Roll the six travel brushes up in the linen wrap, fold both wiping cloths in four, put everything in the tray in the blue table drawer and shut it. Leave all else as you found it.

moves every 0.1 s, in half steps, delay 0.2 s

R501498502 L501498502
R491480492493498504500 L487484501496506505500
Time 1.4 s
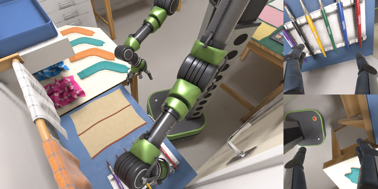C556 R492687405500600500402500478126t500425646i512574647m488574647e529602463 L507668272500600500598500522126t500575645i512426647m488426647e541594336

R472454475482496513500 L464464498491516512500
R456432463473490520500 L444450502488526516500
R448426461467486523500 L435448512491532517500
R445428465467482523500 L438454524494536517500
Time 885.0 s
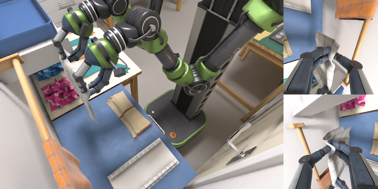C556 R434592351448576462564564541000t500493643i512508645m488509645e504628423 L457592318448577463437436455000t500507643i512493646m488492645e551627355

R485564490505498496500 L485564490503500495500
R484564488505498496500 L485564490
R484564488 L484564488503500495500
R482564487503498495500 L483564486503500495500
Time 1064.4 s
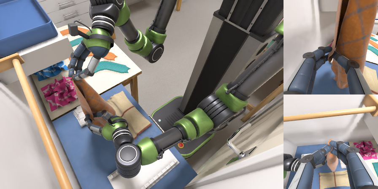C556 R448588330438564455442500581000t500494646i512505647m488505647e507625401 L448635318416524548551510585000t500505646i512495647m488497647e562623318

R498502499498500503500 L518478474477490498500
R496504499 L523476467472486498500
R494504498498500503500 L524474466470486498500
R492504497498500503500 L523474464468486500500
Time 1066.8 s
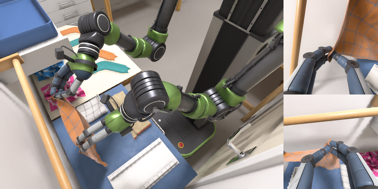C556 R431600320431552450442500581000t500494646i512505647m488505647e509627406 L456606284418532453517593534000t500505646i512495647m488497647e563626326

R490506493 L496480495481492499500
L498488496490494500500
hold
hold
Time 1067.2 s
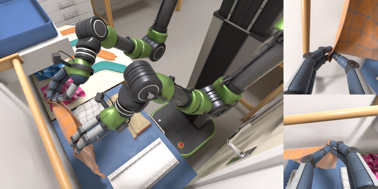C556 R429602319430550449442500581000t500494646i512505647m488505647e509627406 L455602282421526445516596523000t500505646i512495647m488497647e561625328

hold
hold
hold
hold
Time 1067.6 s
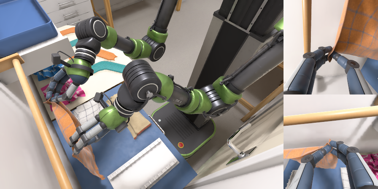C556 R429602319430550449442500581000t500494646i512505647m488505647e509627406 L455602282421526444516596522000t500505646i512495647m488497647e561625328

hold
hold
hold
hold
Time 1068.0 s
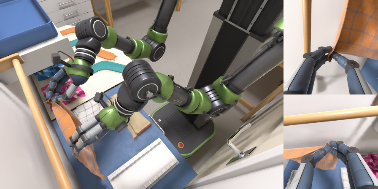C556 R429602319430550449442500581000t500494646i512505647m488505647e509627406 L455602282421526444516596522000t500505646i512495647m488497647e561625328

hold
hold
hold
hold
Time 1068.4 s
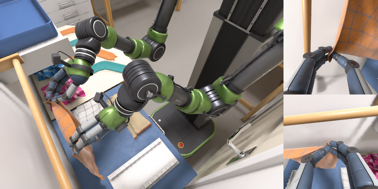C556 R429602319430550449442500581000t500494646i512505647m488505647e509627406 L455602282421526444516596522000t500505646i512495647m488497647e561625328

hold
hold
hold
hold
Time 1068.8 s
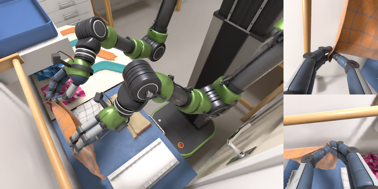C556 R429602319430550449442500581000t500494646i512505647m488505647e509627406 L455602282421526444516596522000t500505646i512495647m488497647e561625328

hold
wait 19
R507500505 L507500505
R510500510499500502500 L513500509
R518500515498500503500 L520500517
